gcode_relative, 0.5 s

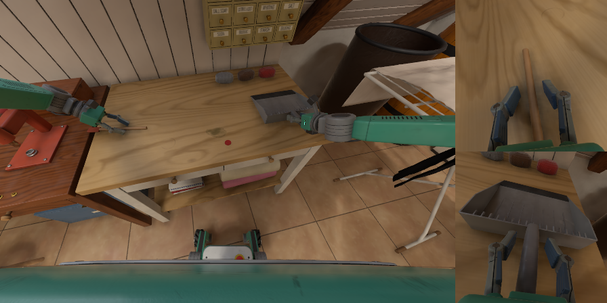R 617 -295 42, 82 20 -54, 24 -97 0, 50. L 577 450 16, 4 -72 -69, -100 -6 0, 41. Base. Head 0 55. Camera 116 1 497, 57 0 -82, 0 -100 0

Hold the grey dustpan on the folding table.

T1 G91 G1 X-0.2 Y0.5 Z-0.4 A0.0 B0.0 C0.0 S9.9
T2 G91 G1 X0.2 Y0.1 Z0.1 A0.0 B0.0 C0.0 S1.0
